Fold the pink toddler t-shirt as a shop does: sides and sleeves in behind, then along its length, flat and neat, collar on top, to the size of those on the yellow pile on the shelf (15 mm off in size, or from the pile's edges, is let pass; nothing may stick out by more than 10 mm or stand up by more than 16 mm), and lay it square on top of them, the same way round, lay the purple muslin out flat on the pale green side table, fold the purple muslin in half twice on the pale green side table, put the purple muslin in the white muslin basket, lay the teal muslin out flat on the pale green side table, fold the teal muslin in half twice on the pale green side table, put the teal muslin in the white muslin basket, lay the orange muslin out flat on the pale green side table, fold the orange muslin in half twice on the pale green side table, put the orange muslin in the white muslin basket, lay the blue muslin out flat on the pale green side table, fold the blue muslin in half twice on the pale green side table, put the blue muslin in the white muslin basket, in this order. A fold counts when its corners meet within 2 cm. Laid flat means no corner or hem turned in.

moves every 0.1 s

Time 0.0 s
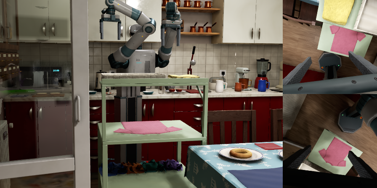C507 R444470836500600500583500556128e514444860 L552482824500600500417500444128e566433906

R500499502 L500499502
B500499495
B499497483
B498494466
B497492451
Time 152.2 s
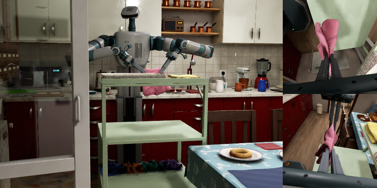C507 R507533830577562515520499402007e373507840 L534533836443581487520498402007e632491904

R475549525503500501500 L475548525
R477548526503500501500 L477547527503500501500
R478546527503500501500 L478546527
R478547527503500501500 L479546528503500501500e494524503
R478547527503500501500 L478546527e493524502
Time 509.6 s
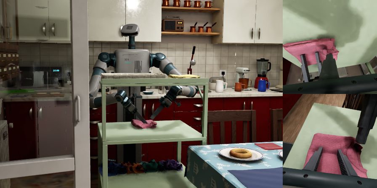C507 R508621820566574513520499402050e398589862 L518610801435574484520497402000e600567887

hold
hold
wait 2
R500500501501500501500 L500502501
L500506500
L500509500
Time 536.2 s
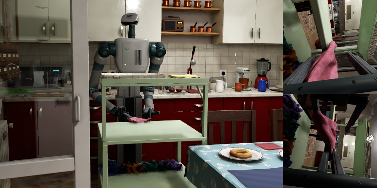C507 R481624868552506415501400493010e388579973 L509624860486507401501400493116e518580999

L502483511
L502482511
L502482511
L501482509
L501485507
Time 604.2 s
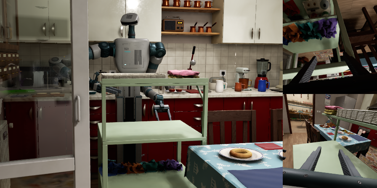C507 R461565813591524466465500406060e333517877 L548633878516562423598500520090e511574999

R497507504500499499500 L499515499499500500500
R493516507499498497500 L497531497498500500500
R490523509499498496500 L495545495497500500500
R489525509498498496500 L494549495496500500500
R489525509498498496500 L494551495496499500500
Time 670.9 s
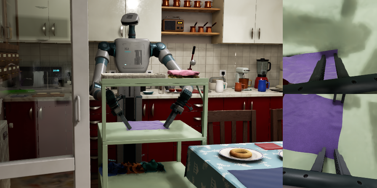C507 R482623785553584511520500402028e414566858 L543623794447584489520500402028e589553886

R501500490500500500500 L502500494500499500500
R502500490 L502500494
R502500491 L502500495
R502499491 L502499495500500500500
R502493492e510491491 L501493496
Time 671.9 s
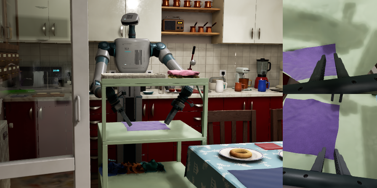C507 R483616779553584511520500402028e417561852 L544616791447584489520500402028e590549883

hold
hold
hold
hold
hold
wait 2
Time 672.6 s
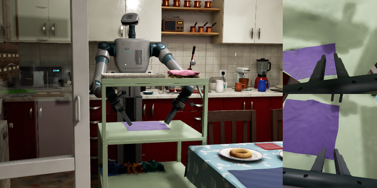C507 R483616779553584511520500402028e417561852 L544616791447584489520500402028e590549883

R499498502
hold
hold
hold
R500499501
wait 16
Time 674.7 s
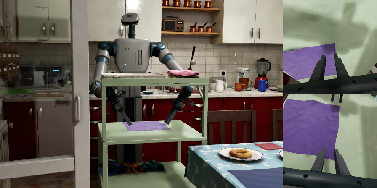C507 R483615779553584511520500402028e417561852 L544616791447584489520500402028e590549883

R499505500500500500506 L501504500500500500506
R498511500 L503510499
R497516499 L504515499
R496516499 L505516499
R497513499 L503513500
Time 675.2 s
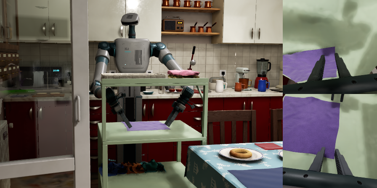C507 R482620778553584511520500402034e418561852 L545620790447584489520500402034e588550882

R498509500 L502508500
R499505501 L500504501
R500504501 L500503501
R500503501 L500503501
R500503501 L500503501
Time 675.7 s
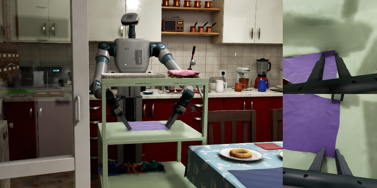C507 R482623778553584511520500402034e418560852 L546623790447584489520500402034e587550882

hold
hold
hold
hold
R499500501500499500492 L499500501500500500492
hold
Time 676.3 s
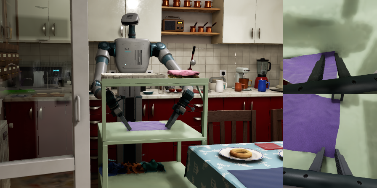C507 R482623778553584511520500402030e418560852 L546623790447584489520500402026e587550882

R499500501500500500492 L499500501500500500492
R500500501500500500492
R500500501500500500492 L500500501500500500492
R500500501500500500492
R500500502500500500494 L500500501500500500496
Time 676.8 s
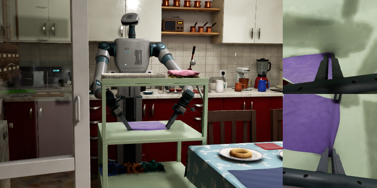C507 R482623778554584511521500402011e419560851 L546623790446584489520500402011e586550881

R499500502500500500496
R499500502500500500497 L500500502500500500497
hold
R499500501500500501497
hold
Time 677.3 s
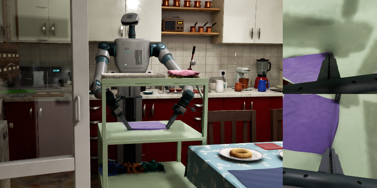C507 R482623778553584511521500402005e418560852 L546623790446583489520500402002e586550882

hold
R499500501500500500500
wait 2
R498496504496500499500 L500495504496500499500e510502508
R498491507492500499500 L499490508492500498500e520506519
R497486510489501498500 L499485511489499497500
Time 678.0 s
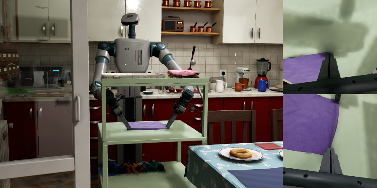C507 R481622779554584508521496402002e417562854 L546622791448584485520495402002e589551884

R497483512488501497500 L497482513488500497500
R496480515488500497500e481522528 L496481516488500497500
R495480517488500497497e481521529 L495480518488500498500
R495479519488500497500 L495479520488500498500
R495479520488500497500 L495478521488500498500
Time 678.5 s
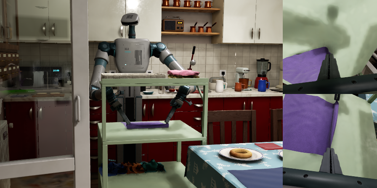C507 R480615785557582493519478404002e408572866 L544615797451582471520478405002e600555898

R495478521488500497500 L495478522488500498500
R495479522488500497500 L495479523488500498500
R494481524488499497500 L494481525488500498500
R493484527488499497500e481515535 L493484529488501498500
R493486530488500497500 L493487531488501497500
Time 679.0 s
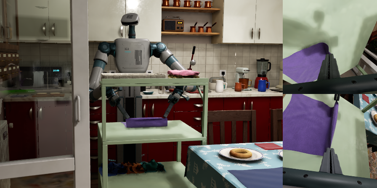C507 R478607794560577479519462410002e399578878 L542607807454578457519462410002e608557912

R492488531488500498500 L492488533487500497500
R492488531487500498500 L492488533487500498500
R492489531488500498500 L493488533488500498500
R492493531489500497500e483511542 L492492532489500498500
R492498531490500497500e485510542 L492498531490500498500
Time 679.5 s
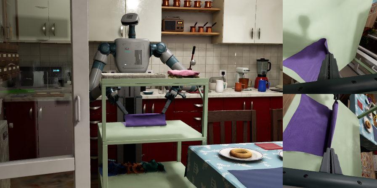C507 R475604807562571467517447417002e391583895 L539604820456571445517446417002e613560928

R492502531491500498500e487508542 L492502531491500498500
R492504530492500498500e486506542 L493503531492500498500
R492504530492500499500e487504542 L492504532492500498500
R492505530492500498500e487503542 L492505532492500498500
R492508529492500499500e488502542 L493508530492500498500
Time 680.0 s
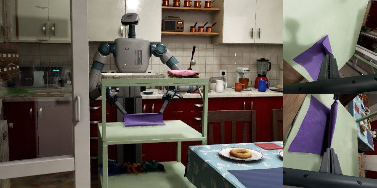C507 R472605818564565459516437424002e385586912 L536605832458565437515437424002e614563943

R493511528493500498500e489501542 L493511528493500499500
R493513527493500499500 L494513527494500499500
R494513526494500499500 L493514526494500499500
R495510519 L495510519
R497505511498500499500
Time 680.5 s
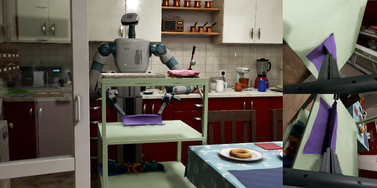C507 R470610828565561454515431429002e381586928 L534610842458561432515431429002e611566956

L499501504
hold
hold
hold
R498505507498500500500 L499504504499500500500e499501504
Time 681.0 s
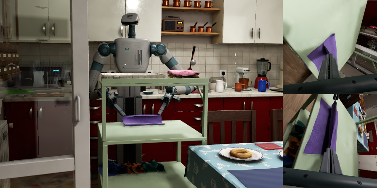C507 R470611829565560454514431429002e380586930 L534611842459560432514431429002e611566957

R497511513497500500500 L498510507498500499500e496503508
R496516517497500500500 L496515510497500499500e494505513
R496516518497500499500 L496516511497500499500
R496515515 L496516510
R497514513 L497514508
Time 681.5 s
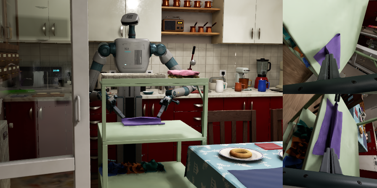C507 R468617834566558452514428432002e379585937 L532617846459559430514428432002e609568962

R497513510499500500500 L497513507
R498512508 L498512506
R498509506 L498509505
hold
hold
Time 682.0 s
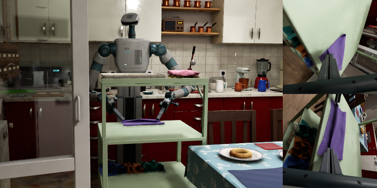C507 R468621837566558452514428432002e378584941 L532621847459559430514428432002e607569964

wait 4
R500499500
hold
hold
R500497500500500500526 L500497501499499500526
R499495501 L500495501
R499494502 L499493501
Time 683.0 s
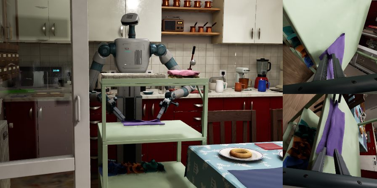C507 R468620836566558452514427433027e378584940 L532620847459558429514428433026e606569965

R499496502 L499496502
L499496501
R500497501 L500497502
R499497504 L500497505
R497497507 L500498508
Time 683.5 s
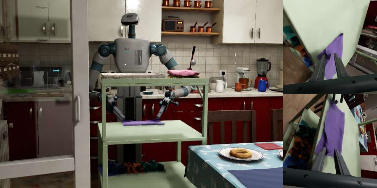C507 R468619837566558452514428432028e378584941 L532619848459558429514428432028e606569965

R496497510 L499498510
R495498511 L499498511
R495498511 L499497511
R495498511 L499497512
R495495512 L500495513
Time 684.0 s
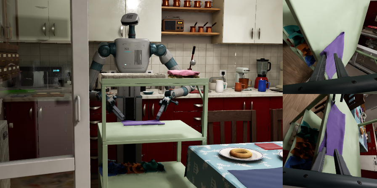C507 R466618841566558452514428432028e376583944 L532618852459558429514428432028e607568969

R494493513 L501493515
R492491514 L501491516e507491512
R491491515 L501491517e507491512
R491490515 L501490517
R492490514 L501490516
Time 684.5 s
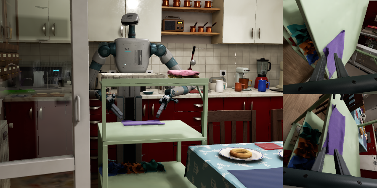C507 R463615846566558452514428432028e372580949 L532615858459558429514428432028e609566974

L501493512
R497496506
hold
hold
hold
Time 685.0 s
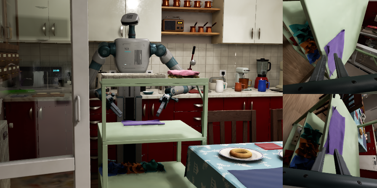C507 R462613849566558452514428432028e371579951 L533613861459558429514428432028e609564976

R501497497506502504492 L499497497506498498492
R503495494511504508500 L500495493512496497500
R505493491515506512492 L500493490518495495500
R505493489516507513500e541524461 L501493489520494495492
R504493489516507514495 L500492489521494494500
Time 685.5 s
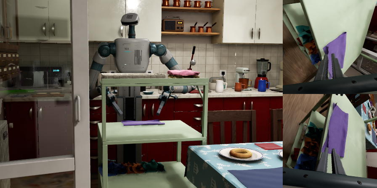C507 R463612846557570457517439422012e379584943 L533612858465570437515439423012e608567967

R504493490516507514500 L500493490521494494495
R504493491517507514497 L499492490520494494500
R504493491517507514500e530508435 L500493490520494494497
R504496491516505514500e520501430 L500496490520496493500
R504500490515504514500e512495428 L500500490520497493500
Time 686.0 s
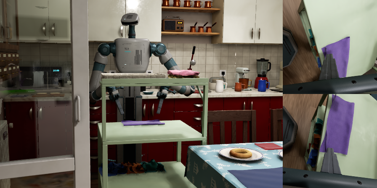C507 R466610842538588471518462409000e393590921 L533610853476587457519461410000e602572944

R503503490515503515500e510491429 L500503490520498492500
R503504490515502515500e511487431 L500503489520498492500
R503504490515502515500e513484434 L500503489519498491500
R503504490514502515500e514482438 L500504489519498492500
R503504490514502515500e515480440 L501504490519498492500
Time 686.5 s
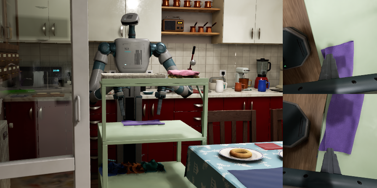C507 R467612837518598489521485403000e397585894 L533611849487598482518484403000e594573922

R503504491514502514500e508475440 L501504490518498492500
R502502493510501510500e503478454 L500502493513498494500
Re499485472
hold
L500499502
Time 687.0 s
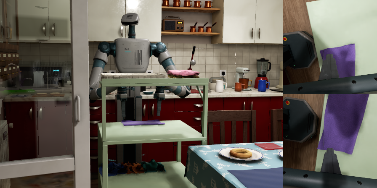C507 R468613834505600501520500402000e399578877 L533613845495600499520500402000e588572910

R500499502
hold
hold
hold
R500500501 L500499500
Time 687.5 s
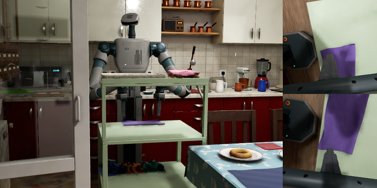C507 R468613835505600501520500402000e399578877 L533613846495600498520500402000e588572910

hold
hold
R500508502497500500500e492498500 L500509501498500499500
R500517504495500500500e483496501 L500518502496500498500
R500525506493500500500e477495502 L501526504494500497500
R499526507493500500500e476494502 L501526505493500497500
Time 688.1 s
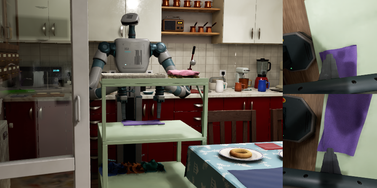C507 R468619836505600496520495402000e395577878 L534618846497600494520495402000e588573912

R499520508494500499500e480494500 L500520506
R499512509e484494498 L499512507
R498505509e488494497 L498506508
R498503510e490494496 L498503509
R498502510e491493495 L498502509
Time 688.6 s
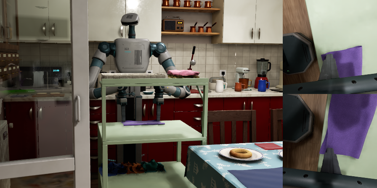C507 R467623839505600492520491402000e388575878 L533623849498600491520492402000e588575917

R499501509e492493494 L498501508
R499501508e493493494 L499501508
R498501507e493493493 L499501507
R499502506e494493493 L499502506
R499502504e495493493 L499502504
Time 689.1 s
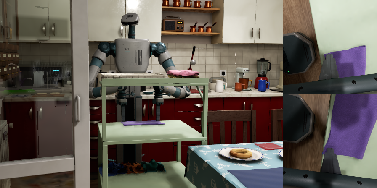C507 R467624842505600492520491402000e385572875 L533624851498600491520492402000e589575919

R499502503e497495495
Re499496496
hold
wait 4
L500499502
hold
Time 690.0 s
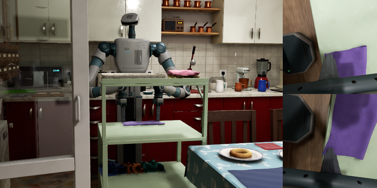C507 R467625842505600492520491402000e384571874 L533624851498600491520492402000e589576920

hold
hold
hold
R500495501 L499495500
R500491501e500493490 L499491500
R500487500500500501500e499489486 L499487500
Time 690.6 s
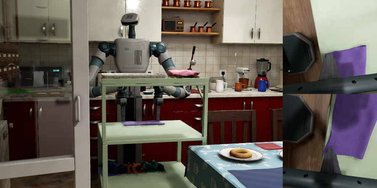C507 R467623842505600492520491402000e384570874 L533623852498600491520492402000e589576920

R501486498500500500500e498487483 L500486499499500500500
R503482492499500497500 L500482494497500502500
R505478486499499494500 L501478488496501504500e509493494
R506474480498499492500 L502474484494501507500
R506473478498499491500 L501474483494501507500
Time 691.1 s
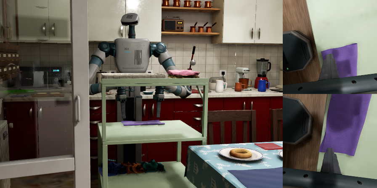C507 R468615837511599491520489403000e382565868 L533615848493599486520488403000e591574918

R505480484498499493500 L501481488496501506500
hold
L500495498
hold
hold
L500499501
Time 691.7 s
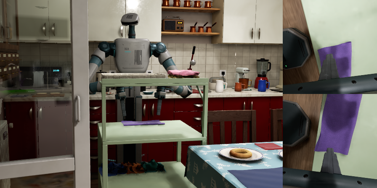C507 R469612834516598490520486403000e380563867 L533611845489598484520486403000e593572917

R500499498500497500536 L497499502498503498536
R501499494500492501500 L491498502495508495500
R503499489499487502500 L485497503493513493500
R503499487499485503500 L481496503492516491500
R504499486499483504500 L480496503492517490500
